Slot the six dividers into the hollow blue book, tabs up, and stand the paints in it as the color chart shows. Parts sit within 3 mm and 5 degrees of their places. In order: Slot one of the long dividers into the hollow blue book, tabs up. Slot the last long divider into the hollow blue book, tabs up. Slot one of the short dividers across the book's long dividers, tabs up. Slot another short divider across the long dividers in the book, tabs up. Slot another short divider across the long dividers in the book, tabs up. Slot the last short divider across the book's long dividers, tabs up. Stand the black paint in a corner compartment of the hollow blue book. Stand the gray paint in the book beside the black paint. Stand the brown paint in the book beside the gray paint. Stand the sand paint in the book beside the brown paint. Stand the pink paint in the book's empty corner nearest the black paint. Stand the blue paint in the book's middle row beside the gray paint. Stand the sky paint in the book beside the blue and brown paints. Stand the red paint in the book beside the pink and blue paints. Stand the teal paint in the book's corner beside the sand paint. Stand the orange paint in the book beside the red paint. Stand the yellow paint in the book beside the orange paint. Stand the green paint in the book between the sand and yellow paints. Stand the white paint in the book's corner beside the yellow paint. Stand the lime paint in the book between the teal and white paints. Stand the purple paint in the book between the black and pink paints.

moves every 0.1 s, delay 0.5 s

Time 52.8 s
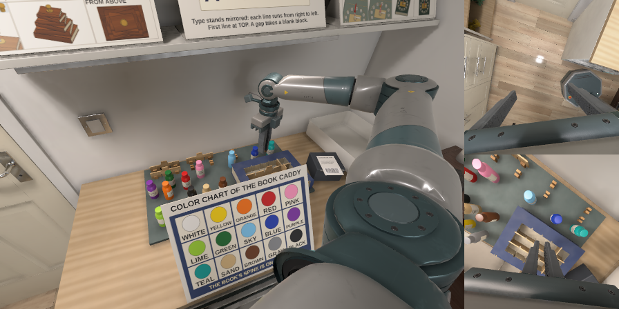C542 R528638410500600499567501574013e598558363 L335594200500600500571500571128e374521125 E455542

R449498513501478500500e450501517
R449497513502477501500
R449498513503477501500
R449498513504477501500
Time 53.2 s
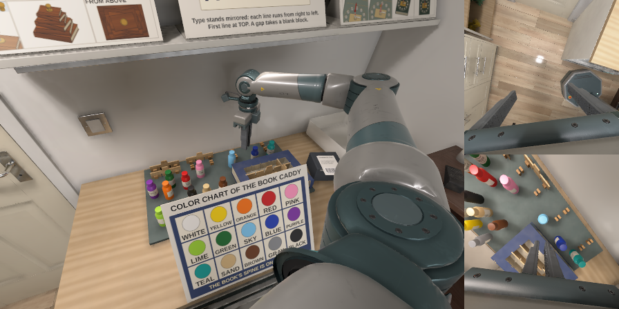C542 R510638414500600500545500589013e583561371 L335594200500600500571500571128e374521125 E455542

R449499514504478501500
R449501514505478501500
R452509514505478501500
R457517512506478501500
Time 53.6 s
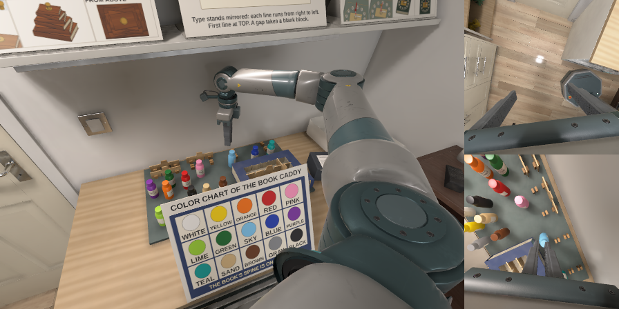C542 R493637419500600500520500598013e567561377 L335594200500600500571500571128e375521124 E455542

R469524508504481500500
R482525505503485500500
R493517502502491500500
hold
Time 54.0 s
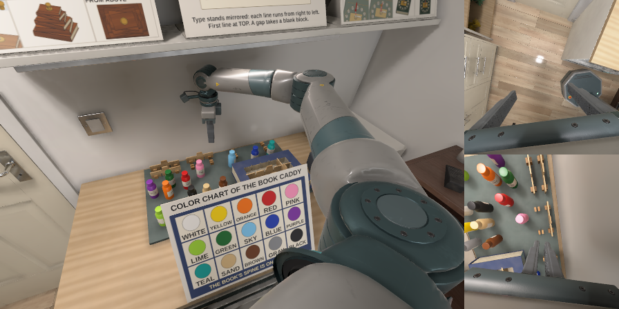C542 R475637424499600503493496600013e550562380 L335594200500600500571500571128e375521124 E455542

hold
R501500500
hold
hold
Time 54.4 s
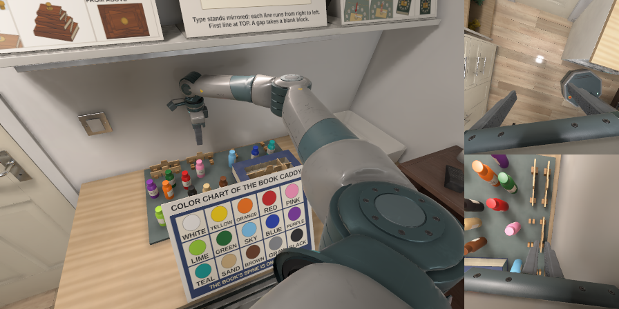C542 R463644428498600508470492595013e538566381 L335594200500600500571500571128e375521124 E455542

hold
hold
R501510499
R501521500499499500500
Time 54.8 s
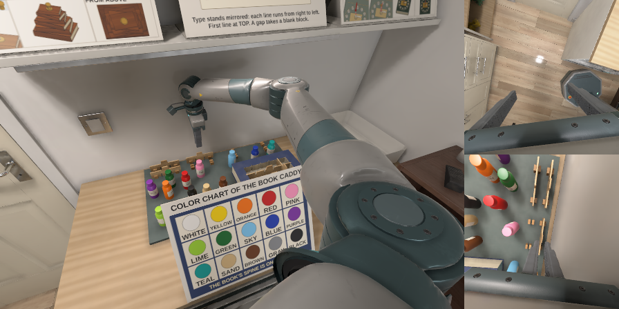C542 R462646428497600509466491594013e538567381 L335594200500600500571500571128e375521124 E455542

R500535501
R500540502
R500537502
R500528502
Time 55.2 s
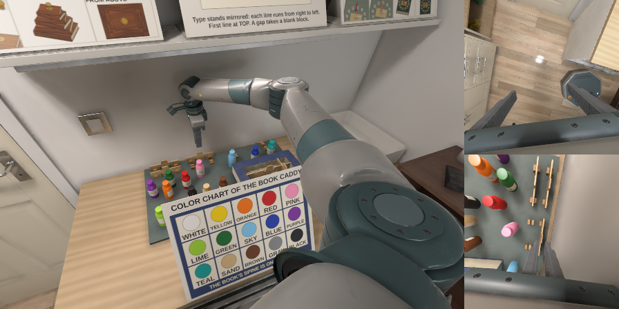C542 R462646428497600509466491594013e538567381 L335594200500600500571500571128e375521124 E455542

R500515501501500501500
hold
hold
R501499499500500500487
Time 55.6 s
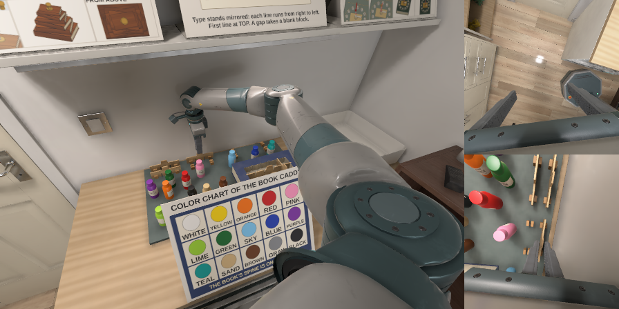C542 R462658428497600507466492594013e535572380 L335594200500600500571500571128e375521124 E455542

hold
R501499500
hold
R501497500
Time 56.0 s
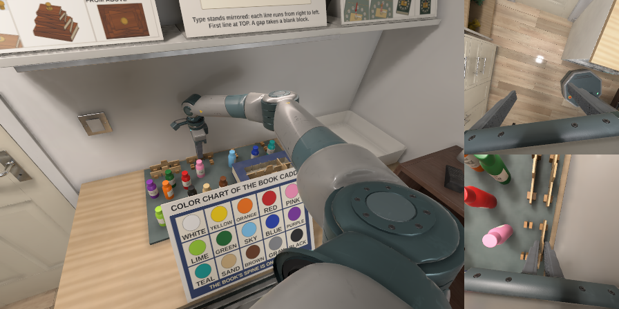C542 R461663429497600508466491593013e534575379 L335594200500600500571500571128e375521124 E455542

R501488499
R502476499501501501500
R505462498501507501500
R509453496500514501500e513477504
R518450492498520501500e519475504
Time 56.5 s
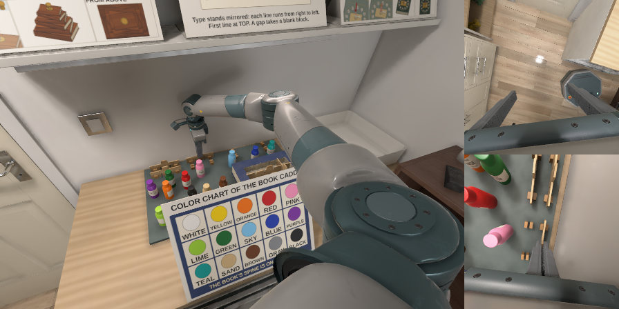C542 R461663429497600508466492594003e534576379 L335594200500600500571500571128e375521124 E455542

R527453489496522500500e525478502
R538462486495523500500e532482501
R544470484494524500500
R550479482494524499500
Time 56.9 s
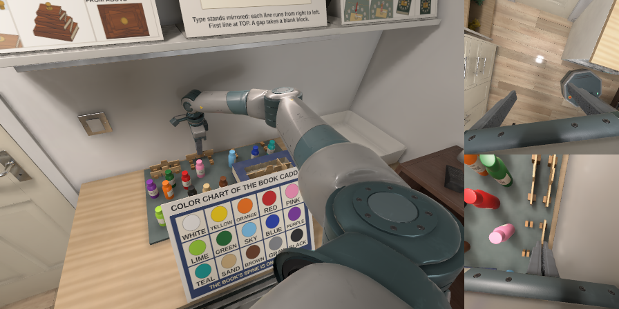C542 R462657429497600508468491594003e536572380 L335594200500600500571500571128e375521124 E455542

R553484481494524499500
R554490480496524499500
R554493480497524499500
R554496480498524500500
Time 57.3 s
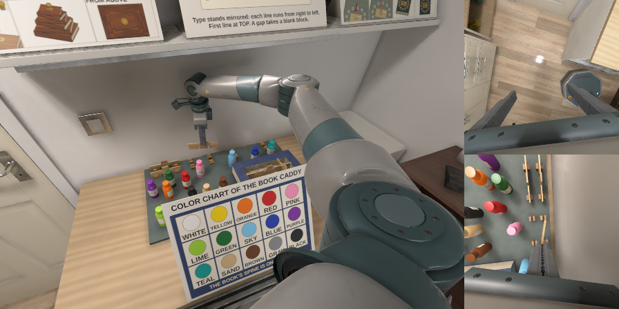C542 R469641426498600507492493599003e546565381 L335594200500600500571500571128e375521124 E455542

R554496480499524500500
R554496481499524500500
R553496482499524500500
R553496482499524500500
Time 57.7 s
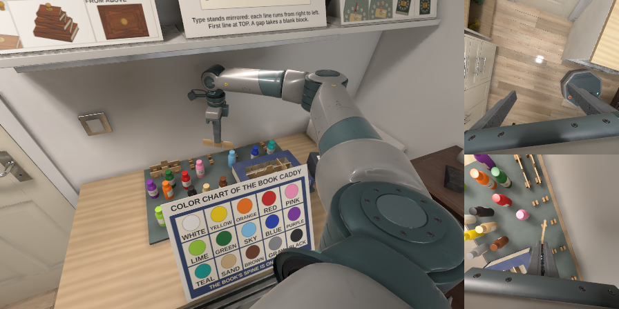C542 R486635420499600501520499598003e562561378 L335594200500600500571500571128e375521124 E455542

R553496482500524500500
R553496482500524500500
R553497481499524500500
R553502481499524500500
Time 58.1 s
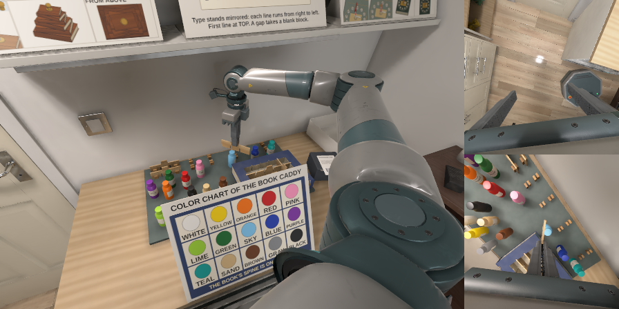C542 R504634413500600501547500588003e580560373 L335594200500600500571500571128e375521124 E455542

R551508481499524499500
R543521484500524499500
R533533487500523500500
R520538493500516500500
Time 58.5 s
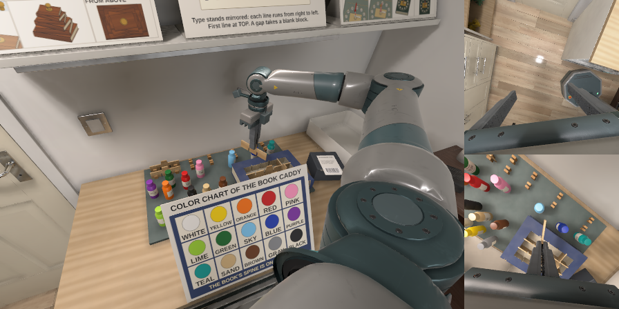C542 R522633407499600501571500571003e596558364 L335594200500600500571500571128e374521124 E455542

R510534497500509500500
R504522498
R501510499
hold
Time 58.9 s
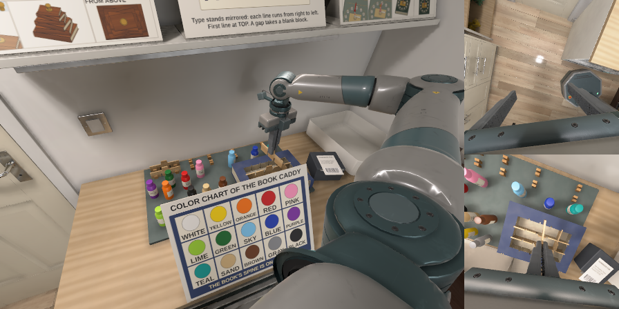C542 R539636401500600500588500548003e609555354 L334594200500600500571500571128e374521125 E455542

hold
hold
hold
hold
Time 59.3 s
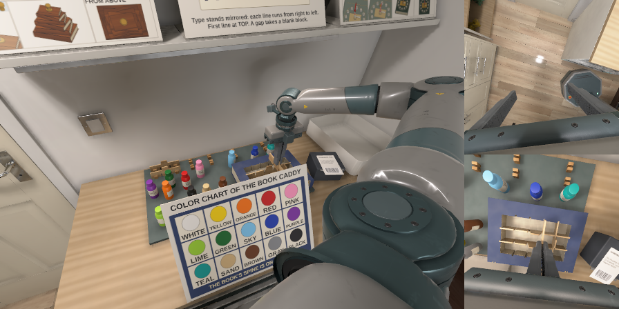C542 R544648400500600500594500534003e611556353 L334594200500600500571500571128e374521125 E455542

R500499500
hold
hold
R500499499
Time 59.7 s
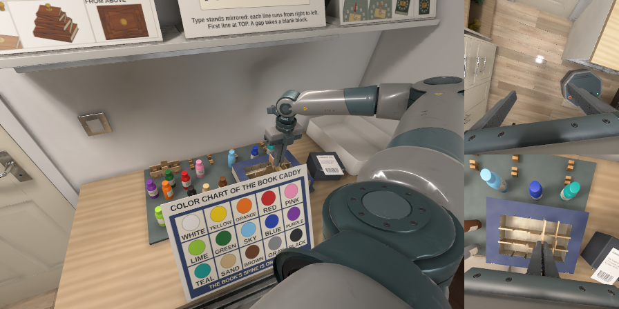C542 R544648399500600500594500534003e611556353 L334594200500600500571500571128e374521125 E455542

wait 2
R499500499498499499500
R499502498495499499500
R500503498
R501503499497500499500
R502502500500501499500
R503502500500502500500
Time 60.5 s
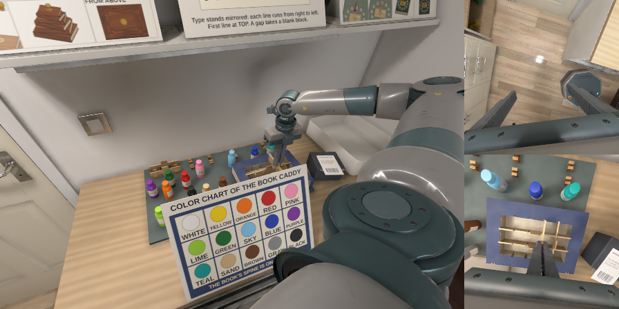C542 R544648400500600500594500534003e611556353 L334594200500600500571500571128e374521125 E455542

R502503501500502500500
R500503502
R499503502
R499502500501500500500
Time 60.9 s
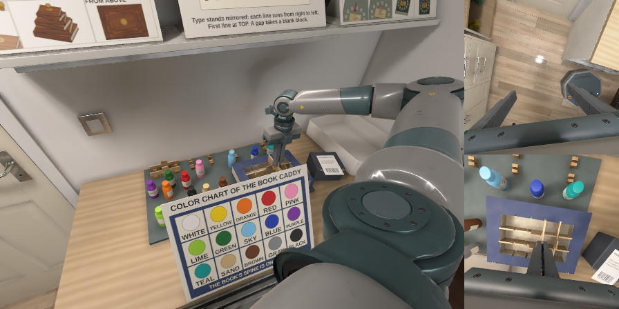C542 R544649399501600496594501535003e609556354 L335594200500600500571500571128e374521125 E455542

R500501500503498501500
R501502500503497501500
R501502500503498501500
R501502499503500502500
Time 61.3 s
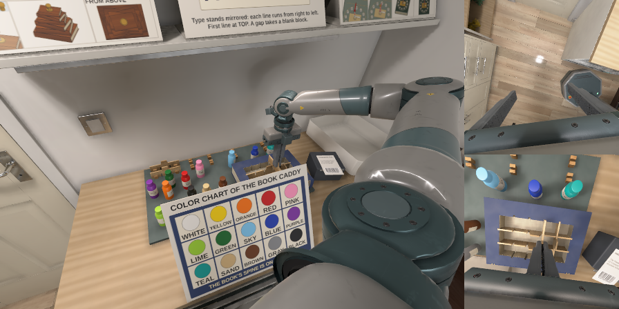C542 R544650400501600495594500533003e609557355 L334594200500600500571500571128e374521125 E455542

hold
hold
R500499499501500500500
hold
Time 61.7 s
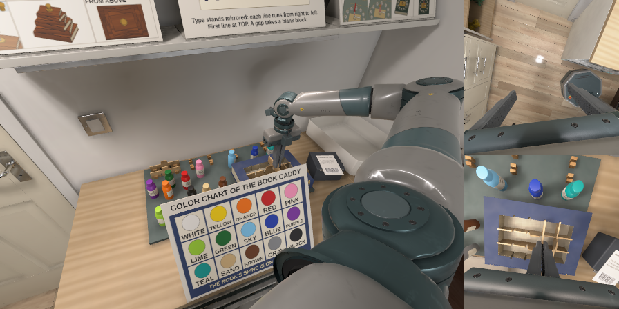C542 R544651400501600497594500535003e609557355 L334594200500600500571500571128e374521125 E455542

hold
R500506499
R500512499
R501517500
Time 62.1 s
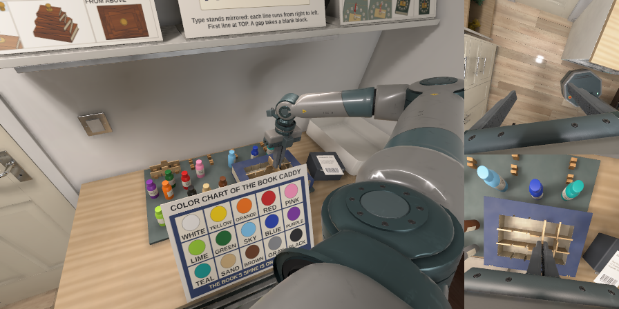C542 R544651400499600499594501535003e610556354 L334594200500600500571500571128e374521125 E455542

R501517500
R501513500
R501509500500500500511
hold
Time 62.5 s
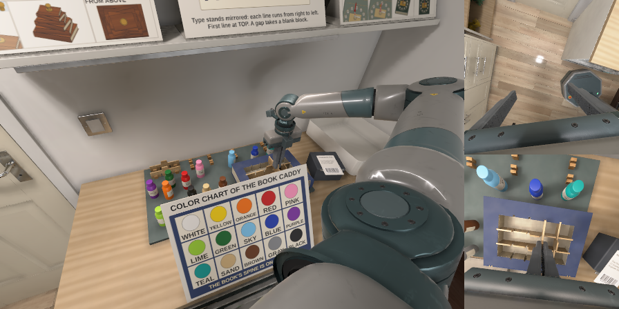C542 R544652400500600500594500535003e610556354 L334594200500600500571500571128e374521125 E455542

R500501499
hold
R500497499
R501489499
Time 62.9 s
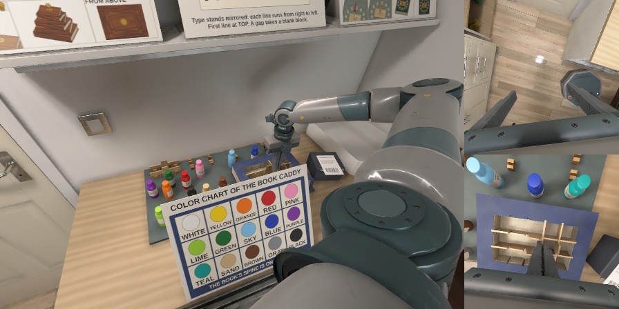C542 R544658400500600500594500535004e609557355 L334594200500600500571500571128e374521125 E455542

R500477499500499500500
R496460499500495500500
R488449500500490500500
R472452500500484500500
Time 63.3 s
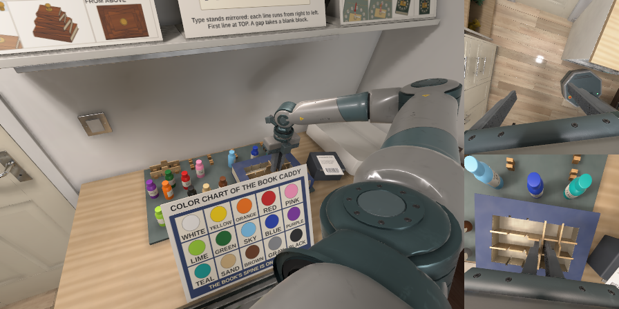C542 R544659400500600500594500535014e608558355 L335594200500600500571500571128e374521125 E455542

R455463502500480500500
R441479502500477500500e461508531 Le499499502
R435489503500476500500e452508535
R433495503500476500500
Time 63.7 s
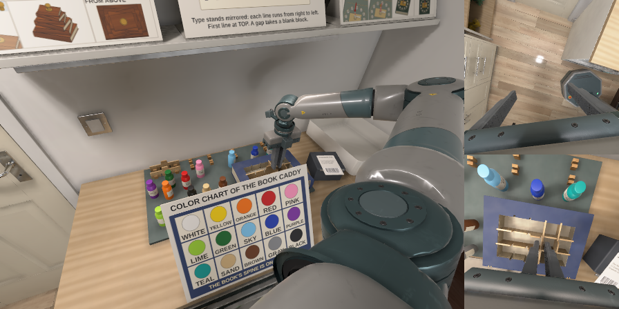C542 R543650400500600500593500537014e610556354 L335594200500600500571500571128e374521125 E455542

R434497503500476500500
R434498502500476500500
R433498502500476500500
R432498502500477500500
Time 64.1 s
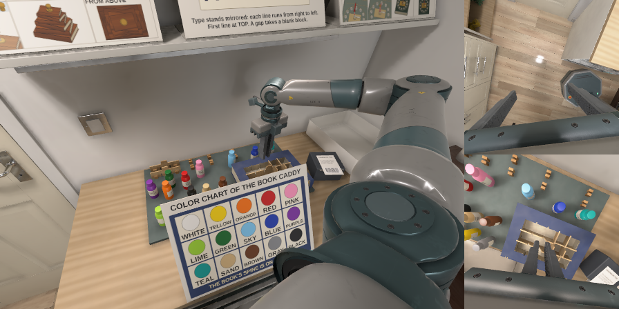C542 R528638401500600500581500558014e604557359 L334594200500600500571500571128e374521125 E455542

R433498503500477500500
R433498503501477501500e438503518
R434498503501476501500e437500515
R434498502501476501500e435500512
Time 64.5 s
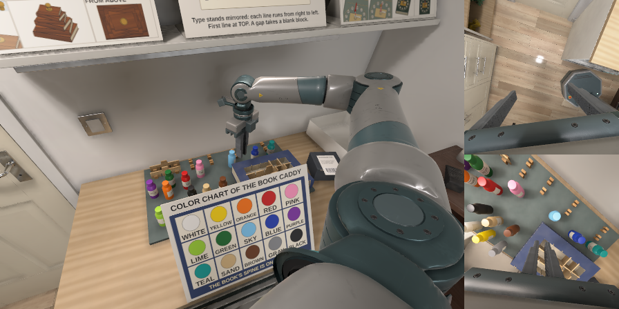C542 R505637402500600500561500579014e586560370 L335594200500600500571500571128e374521125 E455542

R434497503500476501500
R433498503500477501500
R433498503501477501500
R434498503501477500500
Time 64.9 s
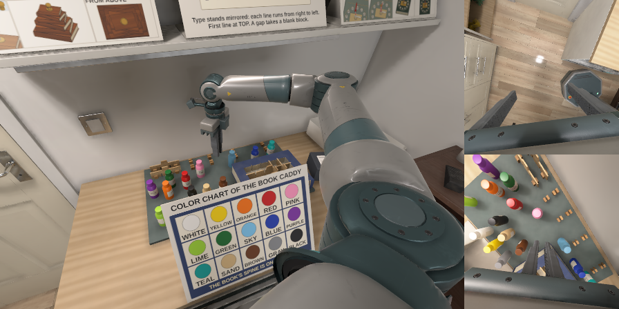C542 R482637403500600499537500593014e566562377 L335594200500600500571500571128e375521124 E455542

R435500503501476500500
R437507503501476501500
R442517502501477501500
R459524502501481501500
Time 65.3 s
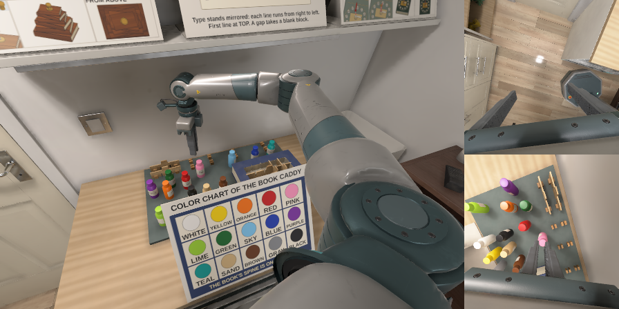C542 R459637404500600499510501599014e544562381 L335594200500600500571500571128e375521124 E455542

R477526501501486501500
R492519501501492501500
R499510501
hold
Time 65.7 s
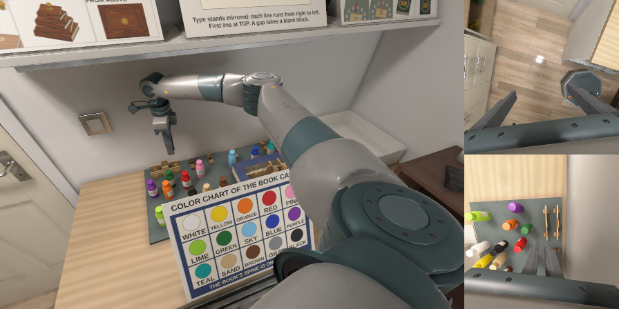C542 R436638405500600499482501598014e520563379 L335594200500600500571500571128e375521124 E455542

hold
hold
R501509500
R501519500
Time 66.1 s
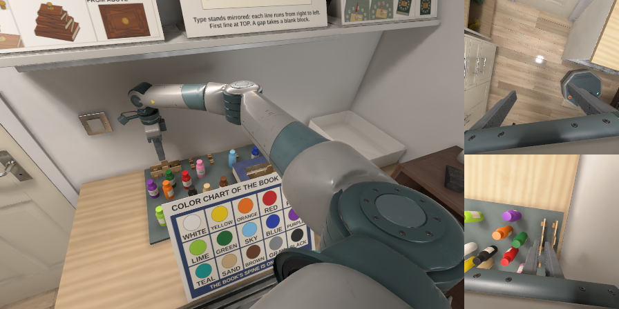C542 R428646405500600499466501594014e508567376 L335594200500600500571500571128e376521124 E455542

R502534500
R502542500
R502546500
R502543500
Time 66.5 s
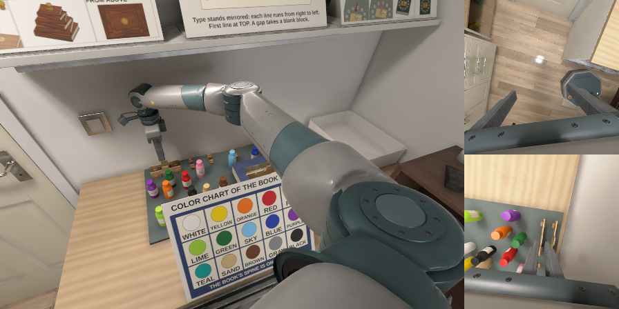C542 R427646406500600500466500594014e507568376 L335594200500600500571500571128e375521124 E455542

R501533500
R502523500
R502512500
hold
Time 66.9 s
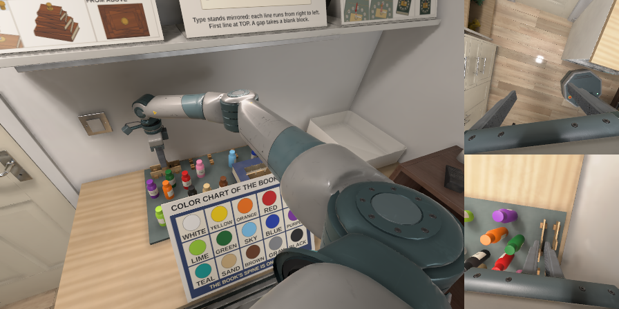C542 R427657406500600500466500594014e506573374 L335594200500600500571500571128e375521124 E455542

R501500500
R501499499500500500486
hold
hold
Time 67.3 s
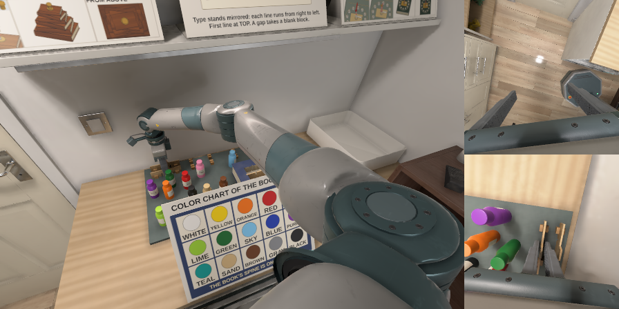C542 R427669406500600500466500594014e503580372 L335594200500600500571500571128e375521124 E455542

hold
R501498500
R501489500
R502477500
